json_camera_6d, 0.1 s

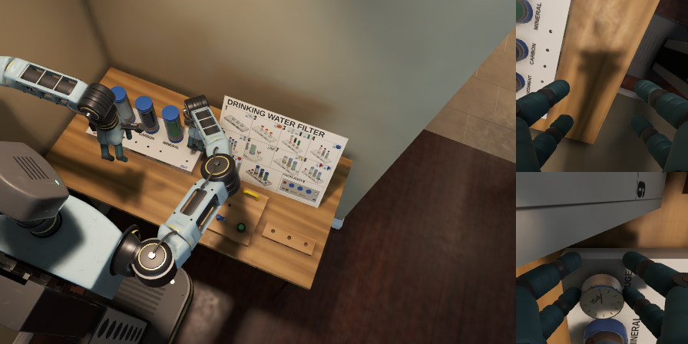R -206 -111 1423, -8 41 91, -34 84 -41, 35, tips 19 -25 131, 19 26 131, -19 27 131, -19 -28 131. L -393 -72 1115, -7 42 91, -4 91 -42, 56, tips 19 36 130, 19 -36 131, -19 -36 131, -19 36 131. Base. Camera 1322, 8 -41 -91
{"right": {"position": [-0.206, -0.111, 1.423], "rotation": [0.937, 0.340, -0.076, -0.340, 0.845, -0.413], "gripper": 0.035, "thumb": [0.019, -0.025, 0.131], "index": [0.019, 0.026, 0.131], "middle": [-0.019, 0.027, 0.131], "ring": [-0.019, -0.028, 0.131]}, "left": {"position": [-0.393, -0.072, 1.115], "rotation": [0.997, 0.065, 0.048, -0.039, 0.907, -0.419], "gripper": 0.056, "thumb": [0.019, 0.036, 0.130], "index": [0.019, -0.036, 0.131], "middle": [-0.019, -0.036, 0.131], "ring": [-0.019, 0.036, 0.131]}, "base": [0.000, 0.000, 0.000]}

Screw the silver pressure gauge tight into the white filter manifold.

{"right": {"position": [-0.208, -0.109, 1.422], "rotation": [0.862, 0.484, -0.148, -0.500, 0.771, -0.394], "gripper": 0.012, "thumb": [0.019, -0.014, 0.127], "index": [0.019, 0.006, 0.124], "middle": [-0.019, 0.007, 0.124], "ring": [-0.019, -0.008, 0.124]}, "left": {"position": [-0.393, -0.072, 1.115], "rotation": [0.997, 0.065, 0.049, -0.039, 0.908, -0.418], "gripper": 0.056, "thumb": [0.019, 0.037, 0.130], "index": [0.019, -0.037, 0.131], "middle": [-0.019, -0.036, 0.131], "ring": [-0.019, 0.035, 0.131]}, "base": [0.000, 0.000, 0.000]}
